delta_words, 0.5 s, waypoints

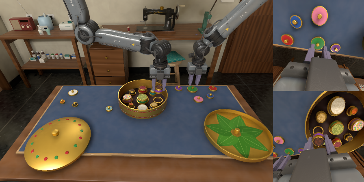R 100 491 672, 0 100 0, -100 0 5, 41. L 314 532 770, 0 100 0, -100 0 4, 28. Base. Camera 596, -2 60 80, 100 3 0

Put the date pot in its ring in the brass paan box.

R right 2 down 13 away 1 tipaway 0 close 10 L right 2 down 4 near 1 tipaway 0 B500500500
